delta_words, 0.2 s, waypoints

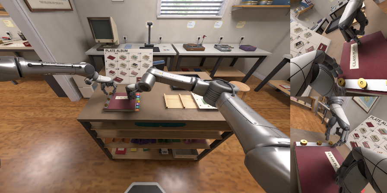R -109 473 499, -18 98 1, -63 -12 77, 0, tips 22 48 87, 18 54 135, 7 47 80, -11 44 72. L -259 459 557, 0 100 0, -85 0 -52, 34, tips 14 -26 135, 26 -76 136, 7 -76 135, -11 -44 71. Base. Head 0 42. Camera 517, 0 67 74, 100 0 0

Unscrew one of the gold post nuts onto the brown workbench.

R down 9 tipaway 0t500500500i497513502m500500500r500500500 L right 1 down 2 near 1 tipnear 1 cw 24 close 3t501497500i500503500m500503500r500500499 B500501500 E501500
